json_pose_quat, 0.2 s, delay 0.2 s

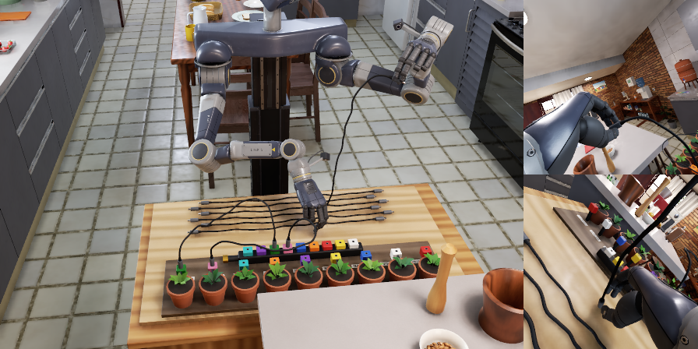R 547 80 63, 10 2 -99, 93 35 10, 22, tips 15 29 124, 23 66 125, 6 66 124, -10 40 65, -21 39 59. L 587 269 556, 51 -55 -66, -66 24 -71, 7, tips 14 -36 125, 23 -57 125, 6 -58 125, -10 -43 56, -22 -42 51. Base. Camera 1816 -194 1125, -82 7 -56, 9 100 -2
{"right": {"position": [0.547, 0.080, 0.063], "rotation": [0.036, 0.569, 0.821, 0.039], "gripper": 0.022, "thumb": [0.015, 0.029, 0.124], "index": [0.023, 0.066, 0.125], "middle": [0.006, 0.066, 0.124], "ring": [-0.010, 0.040, 0.065], "little": [-0.021, 0.039, 0.059]}, "left": {"position": [0.587, 0.269, 0.556], "rotation": [0.084, -0.466, 0.784, -0.402], "gripper": 0.007, "thumb": [0.014, -0.036, 0.125], "index": [0.023, -0.057, 0.125], "middle": [0.006, -0.058, 0.125], "ring": [-0.010, -0.043, 0.056], "little": [-0.022, -0.042, 0.051]}, "base": [0.000, 0.000, 0.000]}

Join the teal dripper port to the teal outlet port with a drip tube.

{"right": {"position": [0.544, 0.093, 0.060], "rotation": [0.038, 0.569, 0.821, 0.030], "thumb": [0.015, 0.028, 0.124], "index": [0.024, 0.066, 0.125], "ring": [-0.010, 0.040, 0.066]}, "left": {"gripper": 0.000, "thumb": [0.017, -0.054, 0.118], "index": [0.022, -0.049, 0.122], "middle": [0.006, -0.051, 0.122], "ring": [-0.010, -0.042, 0.056]}}
